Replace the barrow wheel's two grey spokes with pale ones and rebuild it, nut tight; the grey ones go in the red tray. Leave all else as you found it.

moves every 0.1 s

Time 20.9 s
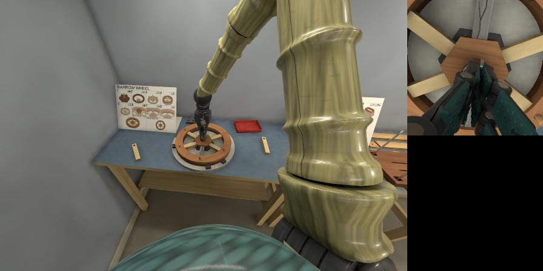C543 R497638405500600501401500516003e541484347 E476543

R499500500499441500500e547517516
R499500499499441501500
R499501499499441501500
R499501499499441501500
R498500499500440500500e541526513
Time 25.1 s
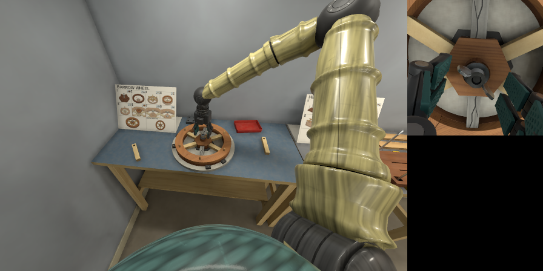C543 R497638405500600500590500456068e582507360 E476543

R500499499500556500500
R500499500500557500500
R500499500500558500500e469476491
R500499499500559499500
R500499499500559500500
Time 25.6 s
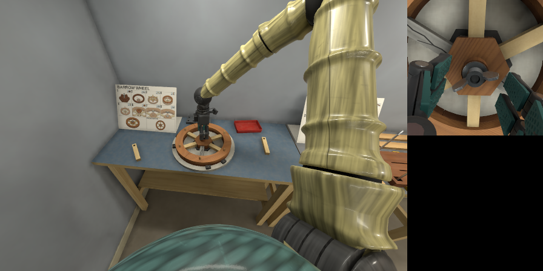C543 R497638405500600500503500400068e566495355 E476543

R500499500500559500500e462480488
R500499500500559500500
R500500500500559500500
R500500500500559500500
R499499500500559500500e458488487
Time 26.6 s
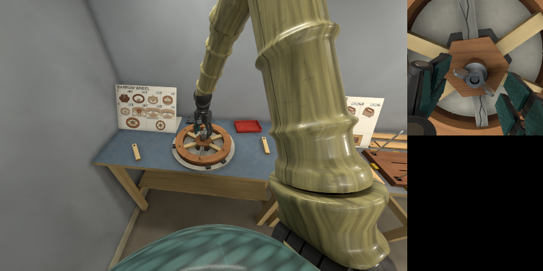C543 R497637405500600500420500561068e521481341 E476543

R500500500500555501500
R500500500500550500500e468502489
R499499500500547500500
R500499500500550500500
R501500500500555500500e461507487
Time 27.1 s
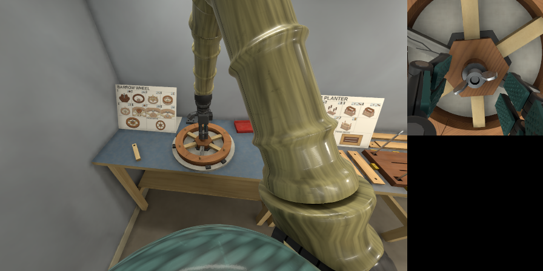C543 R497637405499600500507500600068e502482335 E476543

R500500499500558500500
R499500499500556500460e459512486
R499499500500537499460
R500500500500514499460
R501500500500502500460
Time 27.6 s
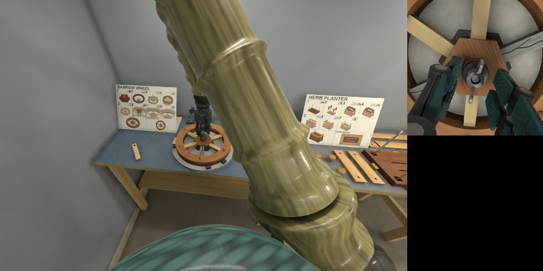C543 R497637405500600500575500566029e486487329 E476543

R501500500500499500471
hold
hold
hold
R500500500500497500500
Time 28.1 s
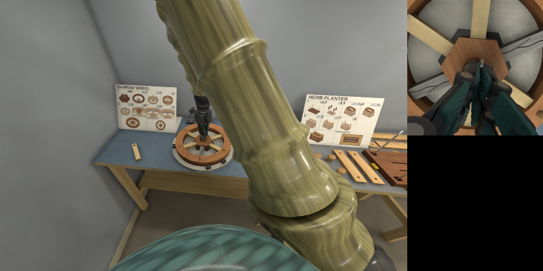C543 R497637405500600500574500567003e486487329 E476543

R500500500500477500500
R499500500500454500500e537488512
R500500500500443501500
R500500500499441501500
R499500499499441500500
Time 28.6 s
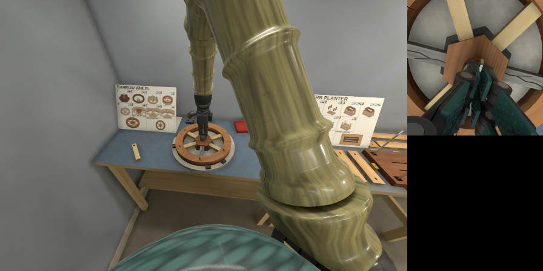C543 R497637405500600500505500600003e502482335 E476543

R499500499500441500500
R499500500500440501500
R500501500499441501500
R499501500499441501500e547502516
R499501499500440500500
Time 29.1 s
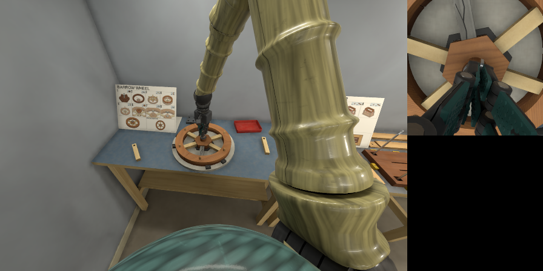C543 R497637405500600500412500548003e525481342 E476543

R499501499500441500500e546507516
R499501499499441500500
R499501499499441501500
R499501499499441501500
R499501499499441500500
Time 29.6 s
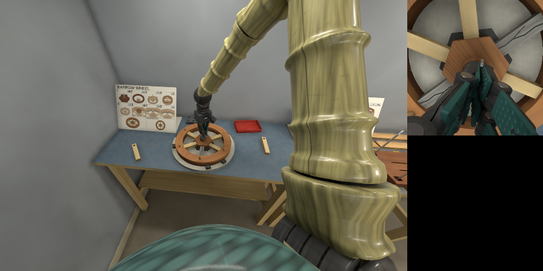C543 R497637405500600501419501441003e548486349 E476543

R499501499499440500500
R499501499499440501500e547524516
R499502499499441501500
R499502499500441501500e541527513
R499501499500441500500
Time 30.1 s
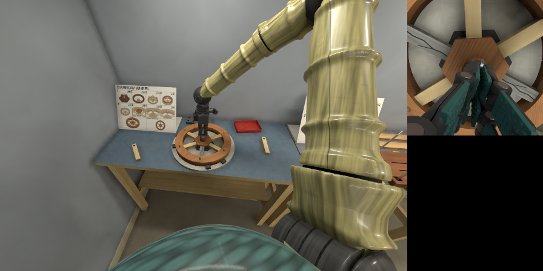C543 R497637405500600501518500402003e570497356 E476543

R499501499500442500500
R499502499499443500500e530527510
R499502499499444500500
R499502499499446501500
R498502499500446501500e521523507
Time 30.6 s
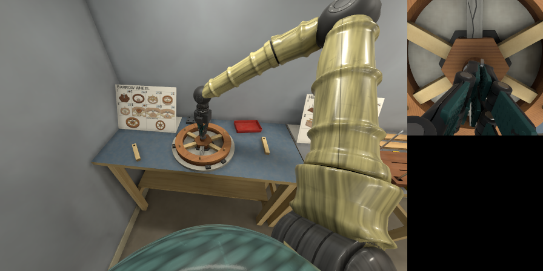C543 R497636405500600500595500468003e585510361 E476543

R498501499500446501500
R498502499500446500500
R498502499500447500500e514519505
R498502499500453501500
R498502499500472501500
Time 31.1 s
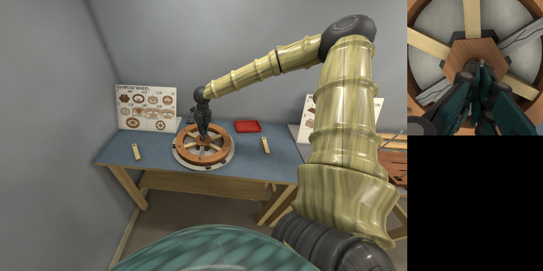C543 R497637405501600500579499561003e593520363 E476543

R498502499500491501500
hold
hold
R499500500500500500500
hold
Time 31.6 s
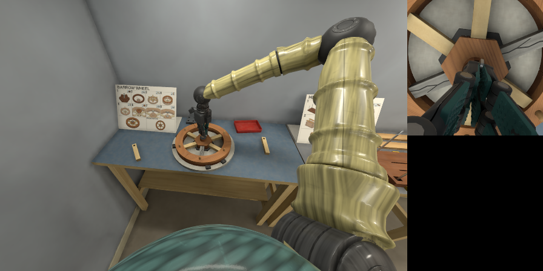C543 R497637405501600500574500568003e593520363 E476543

hold
R499500499
R500500500500500500500
hold
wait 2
R499500499500501500528
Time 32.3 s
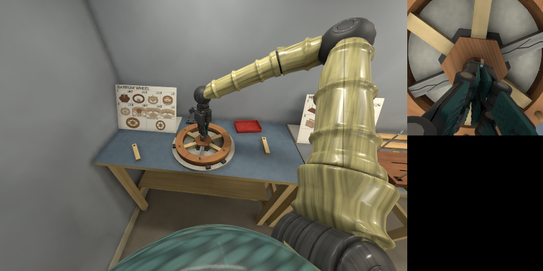C543 R497637405501600500573500568003e593521363 E476543

hold
hold
hold
R500499500500500500534
R499500499501515501500e488483496
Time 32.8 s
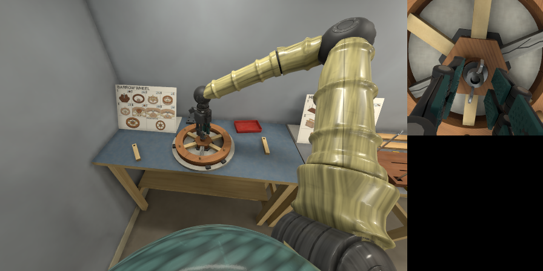C543 R497637405501600500574500568046e593520363 E476543

R498501499501536501500
R498500498500548500500
R499500499500552500500
R500500500500554500500
R500500500500555500500
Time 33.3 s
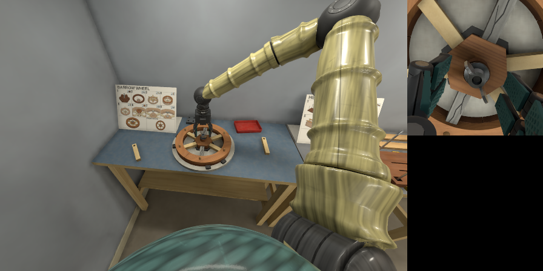C543 R497637405499600500599501489068e583508360 E476543

R499499499500556500500
R499499499500556500500e473477491
R500499500500556499500
R501499500500557499500
R500499500500559500500
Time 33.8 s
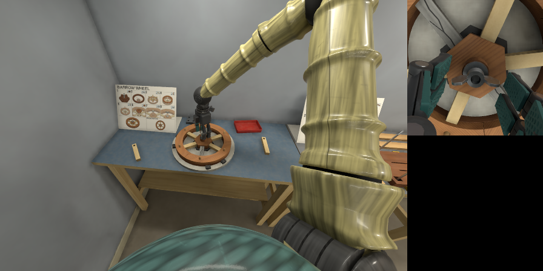C543 R497637405500600500538500407068e566494355 E476543

R500499499500559500500e464480488
R500499500500559500500
R500500500500559500500
R500500500500559500500
R499499499500559499500
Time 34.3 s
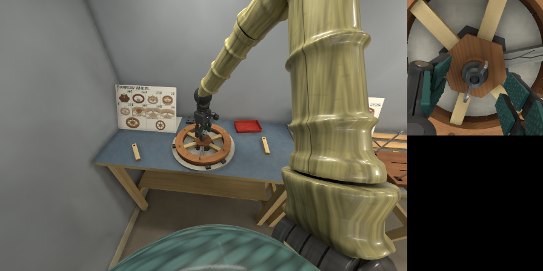C543 R497637405500600500433500426068e544484348 E476543

R500499499500559499500
R500499500500559500500
R500499500500558500500e463495487
R500499500500559500500
R500500500500558500500
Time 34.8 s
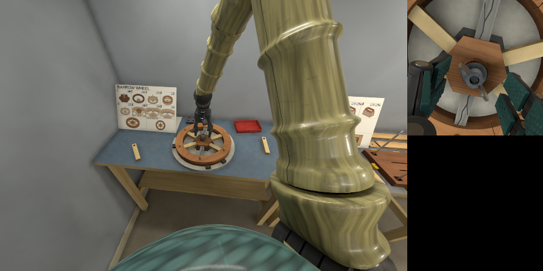C543 R497637405500600500404500528068e521480340 E476543

R500500500500553500500
R500500500500548500500e471501491
R500499500500548500500e472502491
R501500500500553499500
R499500499500557499500
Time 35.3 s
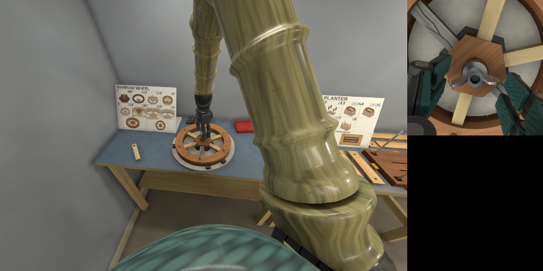C543 R497637405500600500471500596068e502482335 E476543

R498500499501559500500e460510486
R500499500501559500500
R502499500500558500500
R500500500500549500460
R498500500500527500460
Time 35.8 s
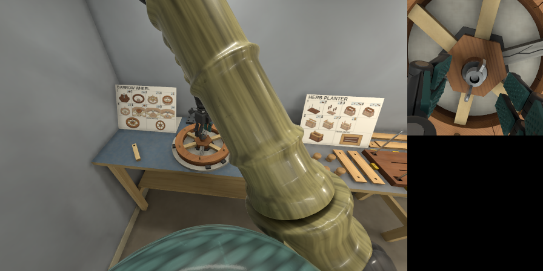C543 R497637405500600500570500572068e481489327 E476543

R500500500500508500460
R502500500500500500460
R500500499500499500471
hold
hold
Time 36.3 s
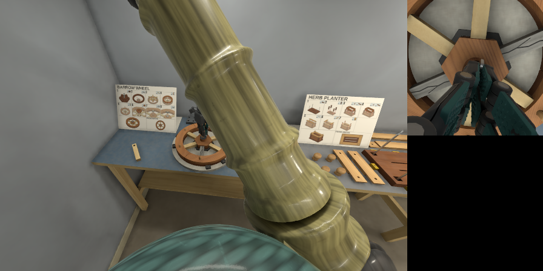C543 R497637405500600500575500567003e479489327 E476543

hold
R500500500500490500500
R500500500500468500500
R500500500500449500500
R500500500500441500500
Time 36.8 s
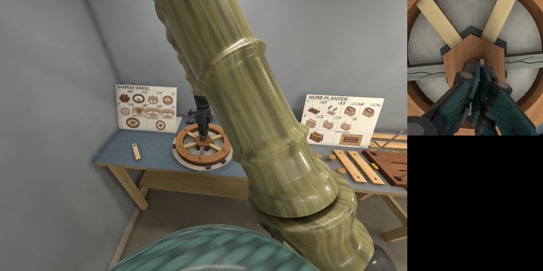C543 R497637405500600500540500592003e487486330 E476543

R500500499500440500500
R500500500499441500500
R500500500499441500500e546492516
R499500500499441500500
R499500500500441500500
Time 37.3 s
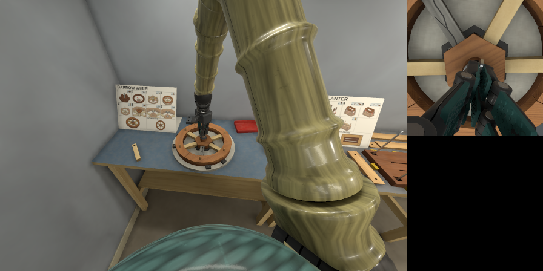C543 R497637405500600500434500575003e511481337 E476543

R499500499500441500500
R499500499500440500500
R499500500499440501500
R499501500499441501500e549507517
R499501499499441501500
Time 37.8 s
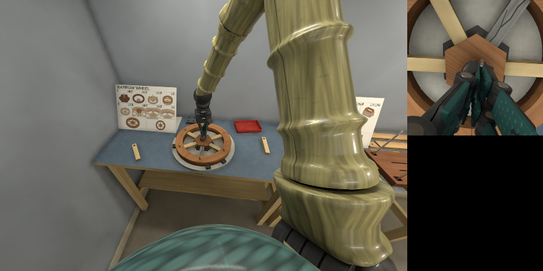C543 R497637405500600500404500473003e533481344 E476543

R499501499500441500500
R499501499500441500500
R499501499499441500500
R499501499499441501500e550522517
R499501499499441501500
